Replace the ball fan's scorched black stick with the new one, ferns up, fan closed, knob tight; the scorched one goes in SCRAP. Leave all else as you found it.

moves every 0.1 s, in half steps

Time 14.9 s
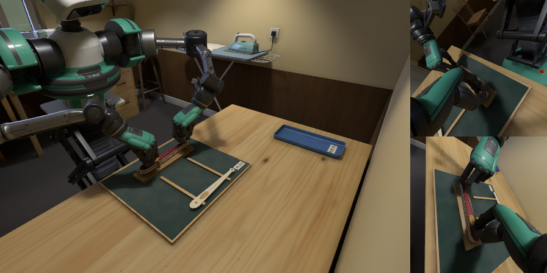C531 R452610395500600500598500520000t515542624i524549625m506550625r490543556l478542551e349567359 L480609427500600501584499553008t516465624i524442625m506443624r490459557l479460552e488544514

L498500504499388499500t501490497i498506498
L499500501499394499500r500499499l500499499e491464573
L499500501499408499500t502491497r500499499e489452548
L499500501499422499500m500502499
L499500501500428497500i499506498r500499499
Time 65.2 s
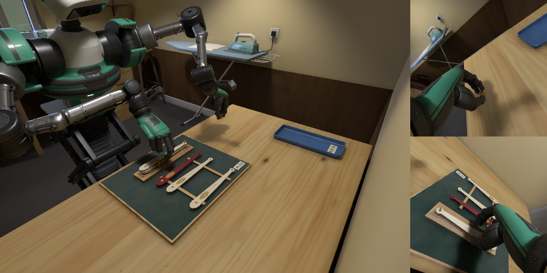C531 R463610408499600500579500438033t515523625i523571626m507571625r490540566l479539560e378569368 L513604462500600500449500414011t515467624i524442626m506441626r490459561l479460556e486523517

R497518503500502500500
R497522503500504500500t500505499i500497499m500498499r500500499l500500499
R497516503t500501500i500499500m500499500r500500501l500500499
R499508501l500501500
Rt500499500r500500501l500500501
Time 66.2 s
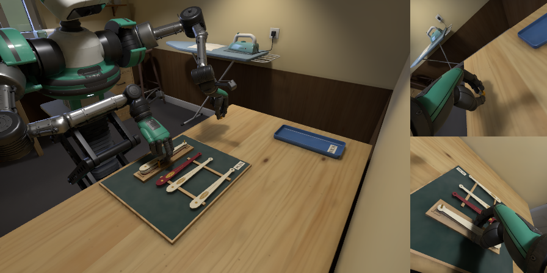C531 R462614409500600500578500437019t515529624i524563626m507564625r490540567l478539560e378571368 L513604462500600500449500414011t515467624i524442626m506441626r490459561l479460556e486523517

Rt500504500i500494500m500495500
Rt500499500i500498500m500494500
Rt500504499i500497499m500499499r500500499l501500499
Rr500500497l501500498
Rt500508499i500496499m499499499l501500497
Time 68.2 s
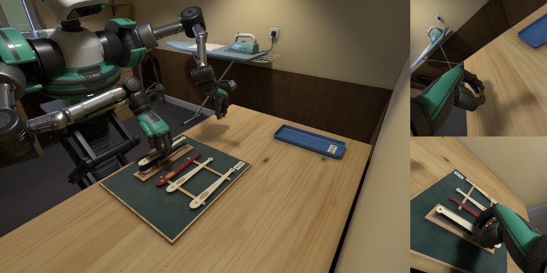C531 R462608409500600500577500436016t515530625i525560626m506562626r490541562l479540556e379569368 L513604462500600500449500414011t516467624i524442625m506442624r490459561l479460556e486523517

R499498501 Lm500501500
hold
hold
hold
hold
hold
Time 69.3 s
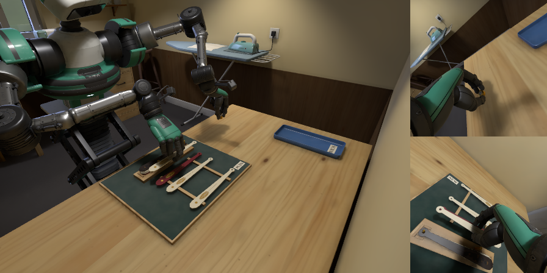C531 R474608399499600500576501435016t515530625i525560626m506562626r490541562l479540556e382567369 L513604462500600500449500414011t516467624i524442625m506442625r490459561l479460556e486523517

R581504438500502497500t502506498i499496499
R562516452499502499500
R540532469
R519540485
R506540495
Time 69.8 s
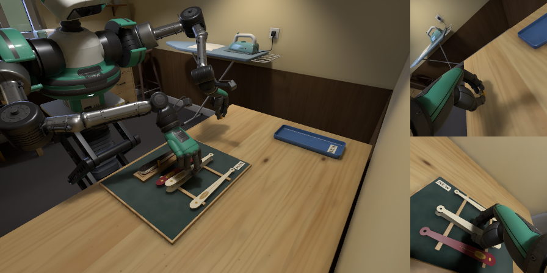C531 R486614391499600500575501434016t516530624i524560626m506562626r490541562l479540556e388567373 L513604462500600500449500414011t516467624i524442625m506442625r490459561l479460556e486523517

R500530500
R499518501t500504499i499497499
R500508500t500501500i500499500m500499500
Rt500499500i500501500m500501500
Rt500499500i500502500m500502500 Lt500496499m500500501
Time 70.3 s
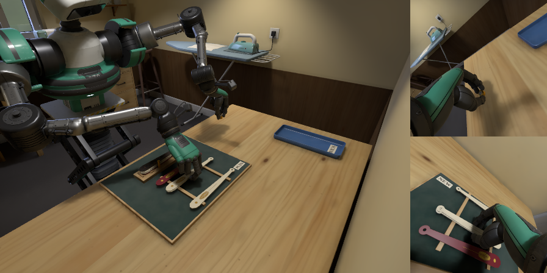C531 R486618390500600500575500434018t515529625i524561626m506562626r490541562l479540556e388568374 L513604462500600500449500414011t516467624i524442625m506442625r490459561l479460556e486523517

Rt500498500i500502500m500503500
Rt500498500i500503500m500503500
Rt500496500i500506500m500505500r500500501l500500501
Rt500498500i500506500r500500502l500500502 Lm500502499
Ri500504500m500502500l500499502
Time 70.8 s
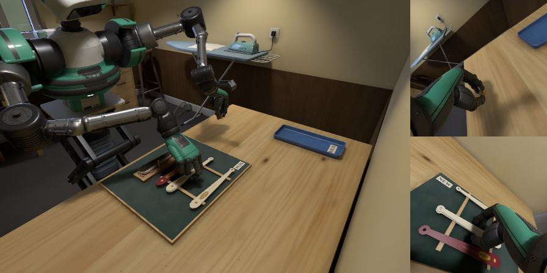C531 R486618390500600500575500434028t515525625i524568626m506568626r490541563l478540557e388568374 L513604462500600500449500414011t515467624i524441625m507441626r490459561l479460556e486523517

Ri500501500r500500502l500500502
R500496500t500499500i499501499m500501500l500500501
R500484500r500500502l501500501e500502500
R499472501r500499501
R497462503t500498500i500502500m500502500r500499501
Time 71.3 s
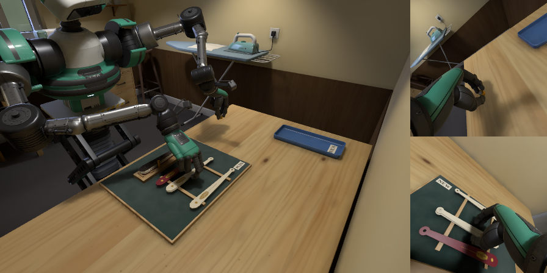C531 R486615391500600500575500434030t515524625i523569625m506569626r490541566l479539559e388568374 L513604462500600500449500414011t515467624i524441625m507441626r490459561l479460556e486523517

R493460504
R475470520
R453486537500498500500
R432494553500496500500
R421496558500494500500
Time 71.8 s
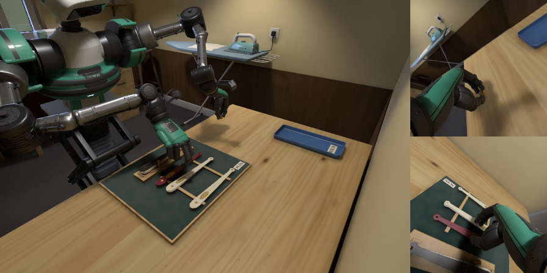C531 R476609398501600500577499436033t515523625i523571625m506571626r490540566l479539559e384567370 L513604462500600500449500414011t515467624i524441625m507441626r490459561l479460556e486523517

R420496561
R428498554501496501500e474514492
R448506541
R469514525500498503500
R485512511
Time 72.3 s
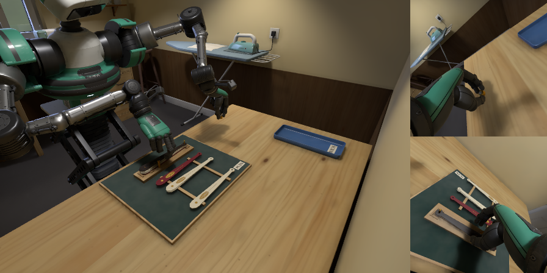C531 R463610408501600500578499437033t515523625i523571625m506571626r490540566l479539559e378570368 L513604462500600500449500414011t515467624i524441625m507441626r490459561l479460556e486523517

hold
hold
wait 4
R499508501t500501500m500499500
R499516501500502500500t500502500
R497520503i500498500m500498500
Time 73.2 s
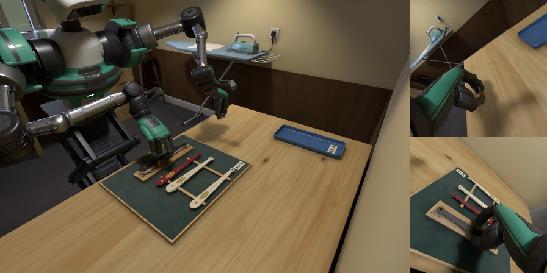C531 R462613409500600500578500437032t515524625i523571625m506570626r490540566l479539559e378571368 L513604462500600500449500414011t515467624i524441625m507441626r490459561l479460556e486523517

R499516501
hold
hold
hold
Rt500506500i500495500m500494500 Lt502497500
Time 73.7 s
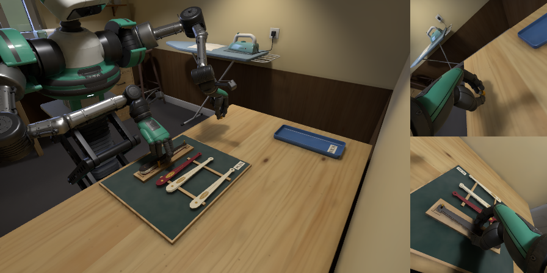C531 R462615409500600500578500437029t515525625i523568625m506569626r490540566l479539559e377572369 L513604462500600500449500414011t515467624i524441625m507441626r490459561l479460556e486523517

hold
Ri500495500m500494500
Rt500505500i500495500m500494500
Rt500501500i500495500m500499499
Ri500494500
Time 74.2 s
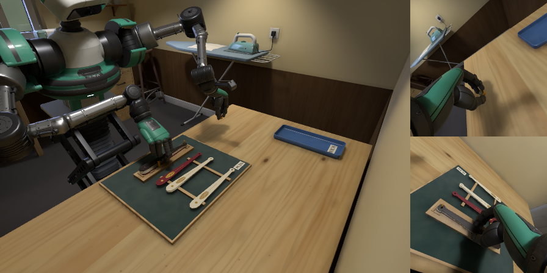C531 R462615409500600500578500437018t515529625i524561626m506562626r490540566l479539559e377572369 L513604462500600500449500414011t516467625i524441625m507442626r490459561l479460556e486523517

Rt500506498i500499499m500496498 Lt499497499m500501499
Rr500500498l500500498
Rr500500497
R500498500i500498500l500500498
R500496500500502500500r500501498l500500498
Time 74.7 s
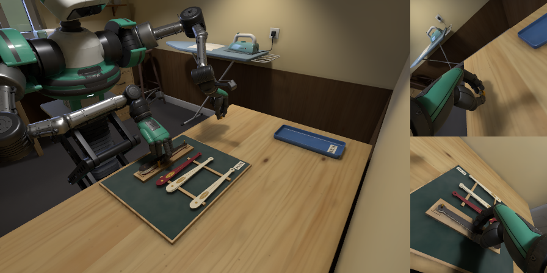C531 R462615409500600500578500437017t515530624i524562626m506562626r490540563l479539557e377572369 L513604462500600500449500414011t515467624i524441625m507442625r490459561l479460556e486523517

hold
R500494500
R500492500
R500492500
R500492500
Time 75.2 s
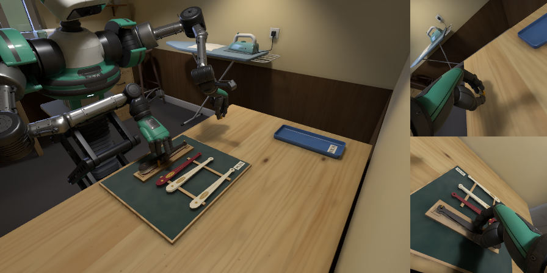C531 R462613409500600500577500436016t515530624i524562626m506562626r490541562l479539556e378571368 L513604462500600500449500414011t515467624i524441625m507442625r490459561l479460556e486523517

R500492500
R500490500
R500490500
R500492500
R497492500
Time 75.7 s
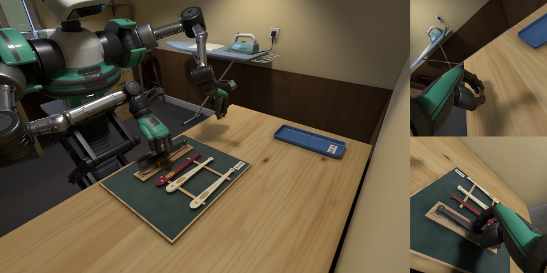C531 R462611409500600500577500436016t515530624i524561626m506562626r490541562l479539556e378570368 L513604462500600500449500414011t515467624i524441625m507442625r490459561l479460556e486523517

R497488500
R500484500
R501486501
R500490500
R499494501t501505499i499498499r500500499
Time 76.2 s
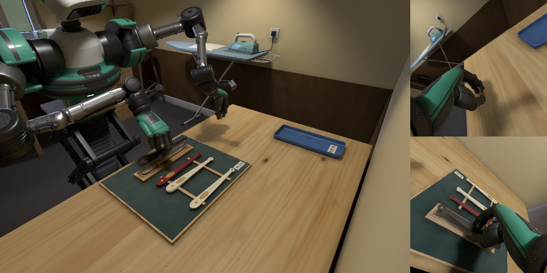C531 R462608409500600500577500436017t515530625i524562626m506562626r490541562l479539556e379569368 L513604462500600500449500414011t515467624i524441625m507442625r490459561l479460556e486523517

hold
hold
hold
hold
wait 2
R516498485
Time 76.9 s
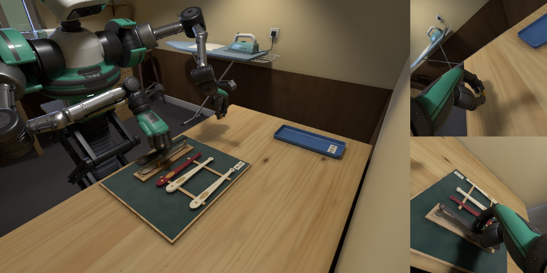C531 R462608409500600500577500436017t516530625i524562626m506561625r490541562l479539556e379569368 L513604462500600500449500414011t515467624i524441625m507442625r490459561l479460556e486523517

R535498471500498500500
R562498452500496500500
R577500442500494500500
R587500432499494501500e530490516
R587498429497494500500
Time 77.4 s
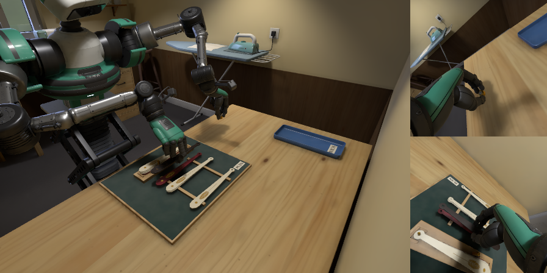C531 R477608397499600500579501439017t516530625i524562626m506561625r490541562l479539556e383566370 L513604462500600500449500414011t515467624i524441625m507442625r490459561l479460556e486523517

R586500431497494500500
R581504435499494499500
R563518451499496499500
R540532469499498499500
R518540487
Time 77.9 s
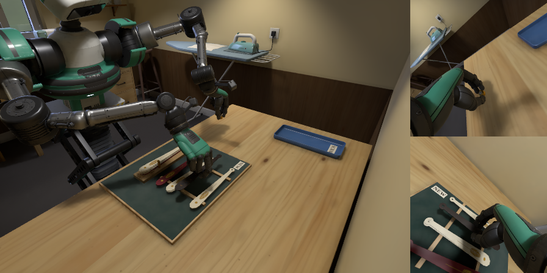C531 R494612384498600498582501442017t516530625i524562626m506561625r490541562l479539556e392564375 L514604462500600500449500414011t515467624i524441625m507442625r490459561l479460556e486523517

R506540495
R499532499t499505499
R497520500t499504499m500497499
Rt500501500i500499500m500499500
Rt501500500i500501500m500501500
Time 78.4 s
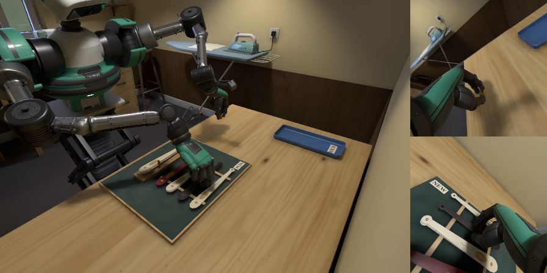C531 R495618383498600498582500442017t515530625i524562626m506562626r490541562l479539556e392566377 L513604462500600500449500414011t515467624i524441625m507442625r490459561l479460556e486523517

Rt501499500i500502500m500501500
Rt500498500i500503500m500502500
Rt500497500i500503500m500503500
Rt500496500i500505500m500505500r500500501l500500501
Rt500498500r500500502l500500502 Lt500496499m499500500
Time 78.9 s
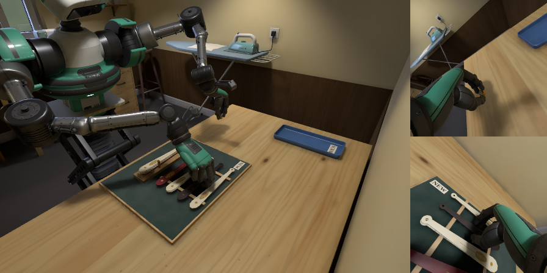C531 R495618383498600498582500442025t516526625i524566626m506565626r490541562l479539556e392566376 L513604462500600500449500414011t515467624i524441625m507442625r490459561l479460556e486523517

Rt499499500i500502500
Rr500500502l500500502
R500498500t499499500i500501500m500502500r500500502
R500488500
R501478499r500499502l501500501
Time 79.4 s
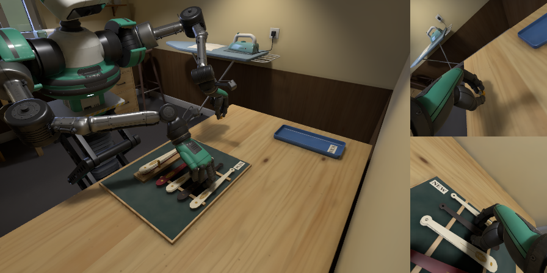C531 R495618383498600498582500442029t515525625i524569626m506569626r490541565l478539559e392566376 L513604462500600500449500414011t515467624i524441625m506441625r490459561l479460556e486523517

R510474493t500498500i500502500m500502500
R519478485501502499500
R533488473501506499500
R540498467503508497500
R535508471
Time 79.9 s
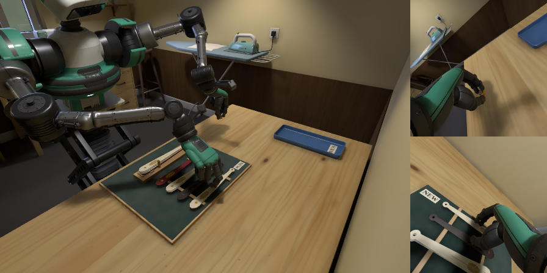C531 R500614379499600499580500440033t515523625i524571626m506571626r490540566l479539559e397563379 L513604462500600500449500414011t515467624i524441625m506441625r490459561l479460556e486523517

R521512481501504499500
R509508492
hold
hold
hold
hold
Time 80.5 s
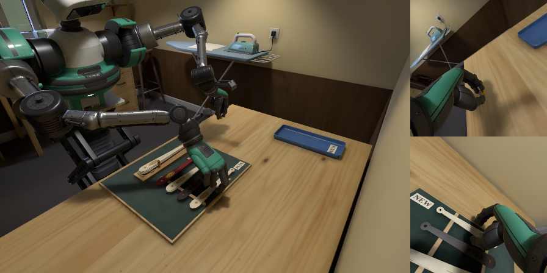C531 R504615376500600500578500438033t515523625i524571626m506571626r490540566l479539559e399563382 L513604462500600500449500414011t515467624i524441625m506441625r490459561l479460556e486523517

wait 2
R500508500t500501500i500499500m500499500
R501516499t500502500i500498500m500498500
R501518499
R499514499
R499508499
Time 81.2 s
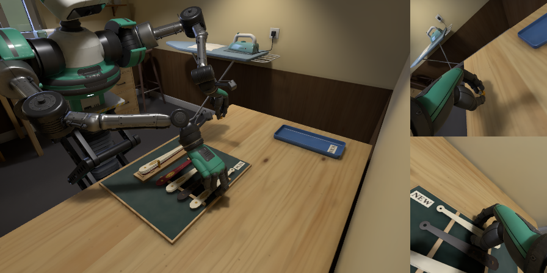C531 R504618376500600500579501438029t515525625i524569626m506569626r490540566l479539559e399564383 L513604462500600500449500414011t515467624i524441625m506441625r490459561l479460556e486523517

hold
R500500500
Rt500504500i500496500m500496500
Rt500507500i500494500m500494500
Ri500494500
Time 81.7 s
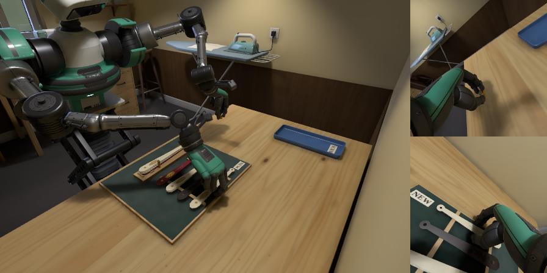C531 R504619376500600500579500438021t515528625i524564626m506564626r490540566l479539559e399564383 L513604462500600500449500414011t515467624i524441625m506441625r490459561l479460556e486523517

Rt500507500i500494500m500494500
Rt500507500i500494500m500494500
Rt500503499i500498499m500498499
Rt500506498i500498499m500498498r500501498l500500499
Rl500500498
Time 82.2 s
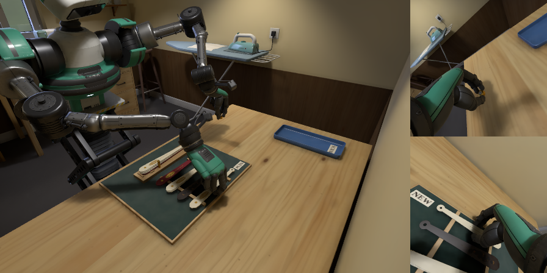C531 R504619376500600500578501438017t515530625i524561626m507562625r490540565l479539559e399564383 L513604462500600500449500414011t515467624i524441625m506441625r490459561l479460556e486523517

Rr500500497
R500498500r500500497l500500498
R500496500
R500490500
R500484500
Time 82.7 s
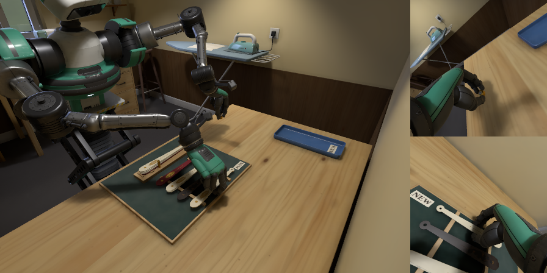C531 R504618376500600500579500438017t515530625i524561626m507562625r491540562l479539556e399564383 L513604462500600500449500414011t515467624i524441625m506441625r490459561l479460556e486523517

R500474500
R497466500e496496493
R490458507e491496487
R479460516500498500500e481496479
R459470535
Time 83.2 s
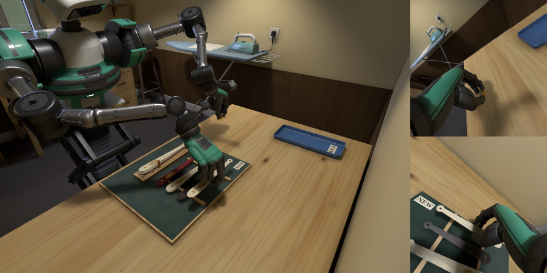C531 R501609377500600500579500439017t515530625i524561626m507563625r491540562l479539556e398562380 L514604462500600500449500414011t515467624i524441625m506441625r490459561l479460556e486523517

R438488551t501506498l500500499
R422498563
R417502567
R414502569
R414502569
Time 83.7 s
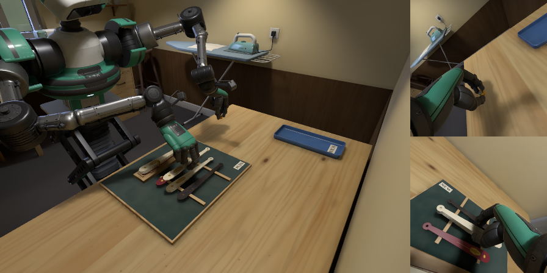C531 R482609393501600500579499439017t515531624i524562626m507563625r491540562l479539556e386565371 L513604462500600500449500414011t515467624i524441625m506441625r490459561l479460556e486523517

R417500567e464518484
R420502564
R435504553
R453502540
R473502524
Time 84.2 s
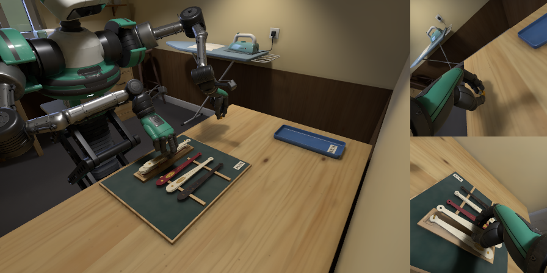C531 R466609406500600500579500439017t515531624i524562626m507563625r491540562l479539556e379569368 L513604462500600500449500414011t515467624i524441625m506441625r490459561l479460556e486523517

R490500509
hold
Rt501505499i499497499
hold
hold
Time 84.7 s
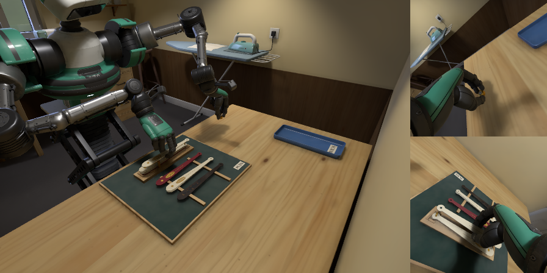C531 R465609406500600500579500439017t515530625i524561626m507562625r491540562l479539556e379569368 L513604462500600500449500414011t515467624i524441625m506441625r490459561l479460556e486523517

hold
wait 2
R493500504500502500500
R487500509500504500500
R484500512500506500500
R484498512500506500500
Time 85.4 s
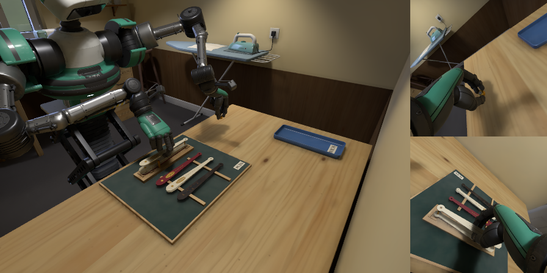C531 R463609408500600500577500436017t515530625i524561626m507562625r491540562l479539556e378569368 L513604462500600500449500414011t515467624i524441625m506441625r490459561l479460556e486523517

R488502508
R493504504
R497508503
R499508501
hold
